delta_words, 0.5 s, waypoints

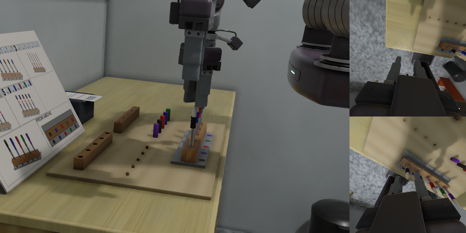R 66 209 969, 0 100 0, -55 0 83, 34. L 41 113 755, 0 100 0, 17 0 99, 34. Base. Camera 369, 2 25 97, 100 -9 0

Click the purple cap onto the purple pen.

R left 25 up 22 away 50 ccw 15 L right 0 B500500500
